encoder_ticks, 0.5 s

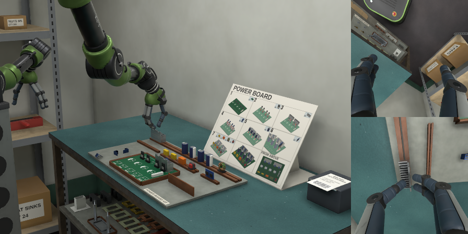R joints -26 31 51 -32 -53 -127, 650 6 90, 0 -1 -100, -97 24 0, 13, tips 0 -15 145, 12 14 147, -12 15 147. L joints 25 -13 120 -41 -100 -105, 324 412 175, 0 0 -100, -35 94 0, 126, tips 0 75 145, 12 -74 147, -12 -74 147. Torso joints 786. Base. Camera -685 -1256 654, 73 63 -28, 65 -76 0
1751,2396,2623,1687,1447,604,13,0,-15,145,12,14,147,-12,15,147,2333,1904,3412,1587,911,857,126,0,75,145,12,-74,147,-12,-74,147,786,0,0,2048

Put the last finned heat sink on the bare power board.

1752,2402,2586,1674,1475,626,13,0,-16,146,12,14,146,-12,15,147,2333,1904,3412,1586,911,857,126,0,75,145,12,-74,147,-12,-74,147,786,0,0,2048
